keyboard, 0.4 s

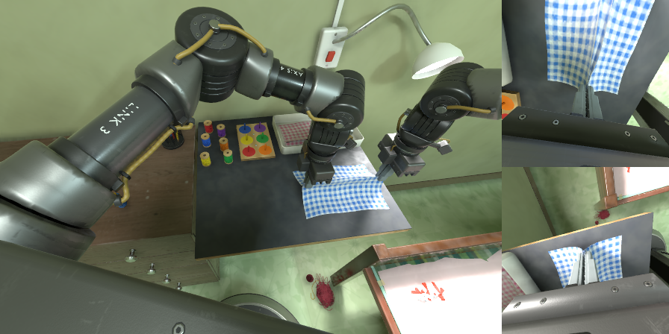R 385 508 368, 0 100 1, 11 1 -99, 2. L 165 508 343, 0 100 0, 11 0 -99, 3. Base. Camera 563, 0 78 62, 100 0 0

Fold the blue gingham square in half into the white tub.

R> a2 r69 w30 i5 j1 x2 L> a5 r70 w29 i5 q1 j1 z3
